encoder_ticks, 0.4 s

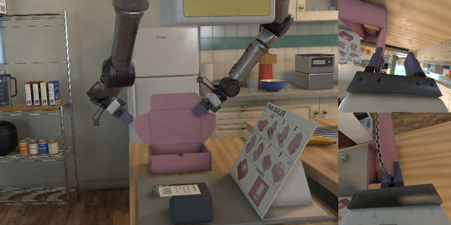R joints 70 31 -133 87 48 17 16, 444 -92 208, 13 81 -57, 98 -19 -5, 3. L joints 31 3 7 47 40 -95 71, 541 181 179, -16 -68 -71, 98 -18 -5, 55. Torso joints 687. Base. Camera -1168 486 506, 95 -27 -17, -28 -96 -3
2842,2405,534,3040,2597,2245,2234,3,2400,2084,2127,2582,2505,963,2855,55,687,0,0,2048

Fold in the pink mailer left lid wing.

2842,2406,535,3041,2597,2245,2234,0,2387,2068,2119,2604,2497,970,2869,55,687,0,0,2048
